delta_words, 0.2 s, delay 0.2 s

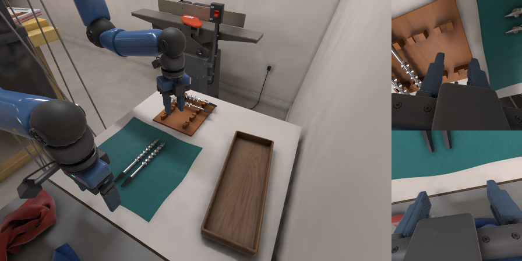R -209 444 243, 0 100 0, 86 0 -50, 88. L -56 426 560, -1 100 -1, -85 -1 -52, 38. Base. Camera 1323, 3 69 73, 100 -4 0

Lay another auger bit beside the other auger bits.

R right 0 tipaway 0 L right 35 down 2 away 87 tipaway 1 ccw 26 B500500500
